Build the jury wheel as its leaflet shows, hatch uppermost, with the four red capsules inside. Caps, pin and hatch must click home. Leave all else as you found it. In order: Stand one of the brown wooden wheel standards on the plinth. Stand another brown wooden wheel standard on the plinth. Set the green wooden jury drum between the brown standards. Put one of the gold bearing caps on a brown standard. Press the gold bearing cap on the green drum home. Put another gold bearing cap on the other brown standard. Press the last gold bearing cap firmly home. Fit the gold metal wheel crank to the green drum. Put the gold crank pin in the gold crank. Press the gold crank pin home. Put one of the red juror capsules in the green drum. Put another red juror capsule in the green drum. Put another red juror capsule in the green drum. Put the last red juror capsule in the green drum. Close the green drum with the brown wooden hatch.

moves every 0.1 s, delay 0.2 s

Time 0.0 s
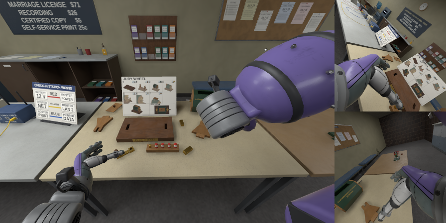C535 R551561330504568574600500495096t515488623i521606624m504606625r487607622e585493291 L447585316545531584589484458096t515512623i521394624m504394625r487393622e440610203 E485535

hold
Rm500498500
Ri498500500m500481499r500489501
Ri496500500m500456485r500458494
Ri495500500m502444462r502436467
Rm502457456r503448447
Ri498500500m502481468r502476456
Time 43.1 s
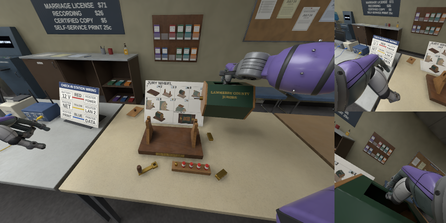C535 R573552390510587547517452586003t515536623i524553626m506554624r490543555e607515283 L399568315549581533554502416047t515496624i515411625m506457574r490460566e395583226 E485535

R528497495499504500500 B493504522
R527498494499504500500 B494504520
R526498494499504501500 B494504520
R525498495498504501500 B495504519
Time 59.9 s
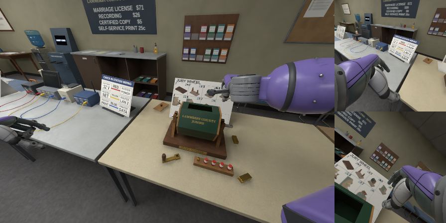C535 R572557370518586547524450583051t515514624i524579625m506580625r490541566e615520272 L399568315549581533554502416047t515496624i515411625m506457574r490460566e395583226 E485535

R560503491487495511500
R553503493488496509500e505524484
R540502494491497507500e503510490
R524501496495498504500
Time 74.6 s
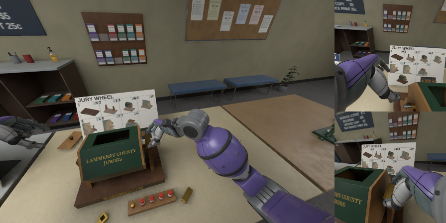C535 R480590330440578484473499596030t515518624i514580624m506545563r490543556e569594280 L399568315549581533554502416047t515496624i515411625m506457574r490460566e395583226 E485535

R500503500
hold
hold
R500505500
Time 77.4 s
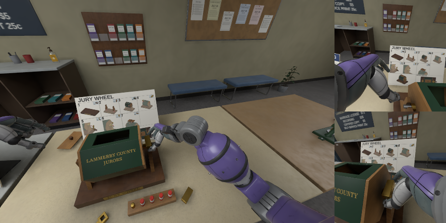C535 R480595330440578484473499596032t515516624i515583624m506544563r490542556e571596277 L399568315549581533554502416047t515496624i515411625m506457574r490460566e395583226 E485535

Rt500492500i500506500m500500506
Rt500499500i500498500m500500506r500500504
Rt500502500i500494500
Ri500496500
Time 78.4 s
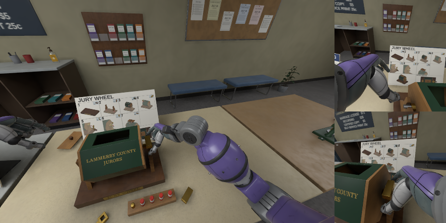C535 R480595330440578484473499596049t515503624i515591625m506544574r490541566e571596277 L399568315549581533554502416047t515496624i515411625m506457574r490460566e395583226 E485535

R497480504501500495500
R495484509503500491500
R494492513504500486500
R493496516504500483500
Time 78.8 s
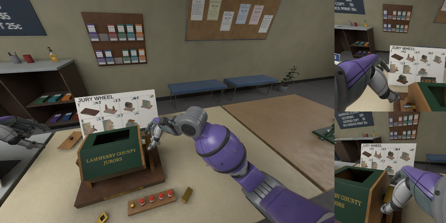C535 R480588331444582485473499596049t515503624i515591625m506544574r490541566e568593283 L399568315549581533554502416047t515496624i515411625m506457574r490460566e395583226 E485535

R492498517505500482500e476481525
R493499515505500483500e477484520
R495503510504500488500
R497507506502500493500
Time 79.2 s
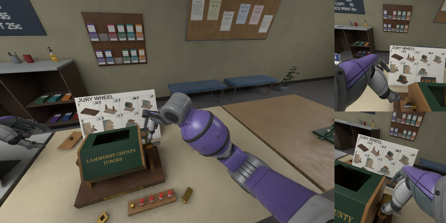C535 R477587339468594491473500596049t515503624i515591625m506544574r490541566e558583296 L399568315549581533554502416047t515496624i515411625m506457574r490460566e395583226 E485535

R499510503
R500514501
R500517500t499504501
R499519499t498505501
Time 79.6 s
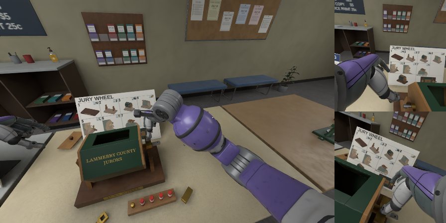C535 R477588341474596492473500596053t517500624i515591625m506544574r490541566e556582298 L399568315549581533554502416047t515496624i515411625m506457574r490460566e394583226 E485535

R499519499t496506501
Rt495507501
Rt494508501
Rt493509501
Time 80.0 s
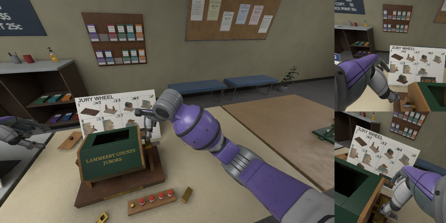C535 R477589341474596490473503596053t519499624i515591625m506544574r490541566e556581298 L399568315549581533554502416047t515496624i515411625m506457574r490460566e394583226 E485535

R499512498t492510501 L506500501500502501500t499504500i500495500
R499501498t492511501 L519500499500506502500t499506500i500493500
R501490499t492510501e507491505 L534499497500510503500
R508479502t494509500e512484509 L549499495500514505500t500503500
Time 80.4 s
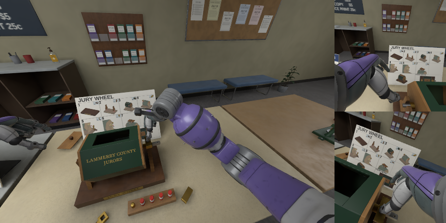C535 R477588340475596489473504596050t516502624i515591625m506544574r490541566e555581298 L403568314549582531550502414052t515499624i515407625m506457574r490460566e395584226 E485535

R521477505t501499500e518486506 L560499493500518506500
R537487509t504495500e530493497 L563499492500519506500
R550495513501500500500t505494500e541496490 L564499492500519506500
R554499515e544496486 L563500492500519505500
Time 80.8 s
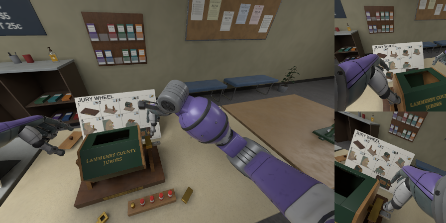C535 R485581343475596493473500596045t512508625i515591625m506544574r490541566e564576300 L426568311548586519528506404057t515502624i515405625m506457574r490460566e397585230 E485535

R550501513e539496486 L564500492500520506500
R537500509 L563499493500519506500
R523500506 L564500493500519506500
R510500503 L564500493500519505500e516491536
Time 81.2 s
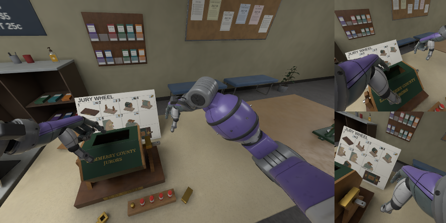C535 R505581348475597494473499596048t515504625i515591625m506544574r490541566e580574294 L453568307543590507500507400057t515502624i515405625m506457574r490460566e402584242 E485535

L563504492500519505500e517490534
R500500500 L560510492500518505500
L559519492500517505500
L555528493500516505500
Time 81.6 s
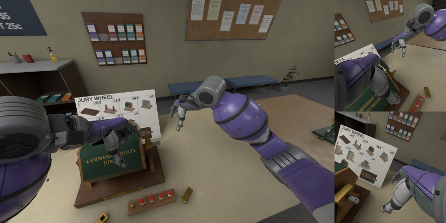C535 R508581348475597493473500596048t515504625i515591625m506544574r490541566e582573294 L480570303535593496472506404057t515502624i515405625m506457574r490460566e410581257 E485535

L550538494500515504500
L542546495500512503500
L535551496500510503500
L531557497500509503500
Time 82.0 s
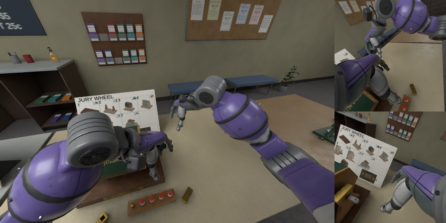C535 R508580348475597493473500596048t515504625i515591625m506544574r490541566e582573294 L499582300528596489453504412057t515502624i515404625m506457574r490460566e420585261 E485535

L527557497500508502500
L525557497500507502500
L522551497501506501500
L517539498501505501500
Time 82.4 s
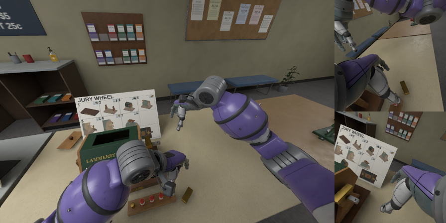C535 R508580348475597493473500596048t515504625i515591625m506544574r490541566e582573294 L513608298521597485441500419057t515502624i515404625m506457574r490460566e428595254 E485535

L510525499
hold
L500503500
L499501500500500500500
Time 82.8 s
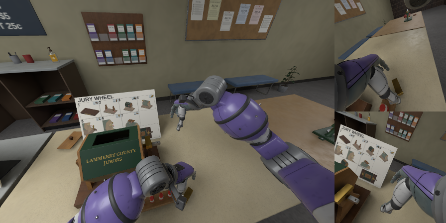C535 R508580348475597493473500596048t515504625i515591625m506544574r490541566e582573294 L518620297519597485437500422057t515502624i515404625m506457574r490460566e431598251 E485535

hold
L500504501t500495500i500506500
L501511501
L502519500t500495500i500506500
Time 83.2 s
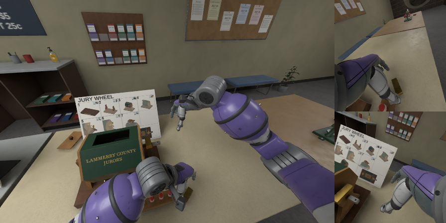C535 R508580348475597493473500596048t515504625i515591625m506544574r490541566e582573294 L518620298519597485437500422057t515502624i515405625m506457574r490460566e431598251 E485535

L502522499t500495500i500506500
L502521499t500495500i500506500
L501518499t500495500i500506500
L501512499t500496500i500506500
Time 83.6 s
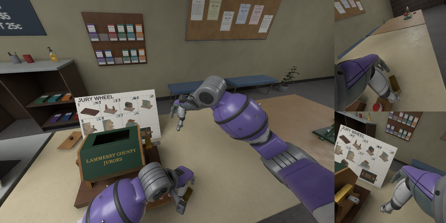C535 R508581348475597493473500596048t515504625i515591625m506544574r490541566e582573294 L519628297519597485437500422046t515496624i515413625m506457574r490460566e432599249 E485535

L501506499t500496500i500505500
Lt500496500i500505500
Lt500496500i500505500
Lt500496500i500505500
